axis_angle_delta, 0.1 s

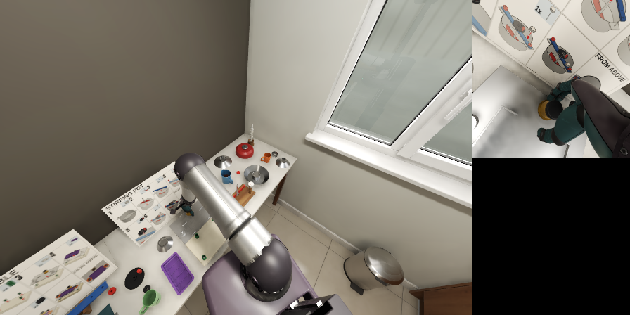R 560 170 44, -23 -10 -97, 89 37 -25, 54, tips 15 11 125, 23 80 125, 6 79 123, -10 40 66, -22 39 60. Base. Camera 14 118 989, 63 -32 -71, -46 -89 0

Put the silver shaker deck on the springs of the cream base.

position: 1.3 0.4 -0.4; rotation: -0.37 0.93 0.00 2.6; gripper: 5.7; thumb: 0.0 0.0 0.0; index: 0.0 0.1 0.1; middle: 0.1 0.5 0.4; ring: 0.0 0.0 0.0; little: 0.1 0.0 0.0
base: 0.0 0.0 0.0
